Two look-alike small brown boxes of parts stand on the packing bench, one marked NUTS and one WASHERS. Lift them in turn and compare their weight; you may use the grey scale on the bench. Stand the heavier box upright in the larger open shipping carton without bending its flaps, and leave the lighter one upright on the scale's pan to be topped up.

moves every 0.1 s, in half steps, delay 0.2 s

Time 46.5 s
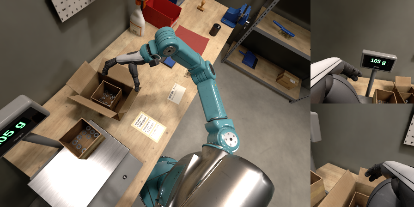C566 R484623322476582448409500542096t515478618i521615618m504615620e574631346 L466581216520566573598493480096t515512623i521394624m504394625e465608137

hold
hold
hold
hold
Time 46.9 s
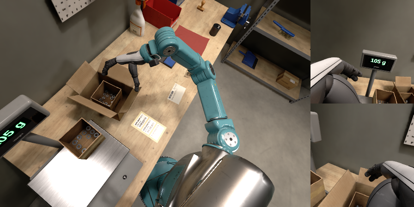C566 R484623322476582448409500542096t515478618i521615618m504615620e574631346 L466581216520566573598493480096t515512623i521394624m504394625e465608137

hold
hold
hold
hold
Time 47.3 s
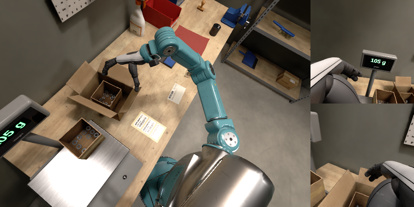C566 R484623322476582448409500542096t515478618i521615618m504615620e574631346 L466581216520566573598493480096t515512623i521394624m504394625e465608137

done
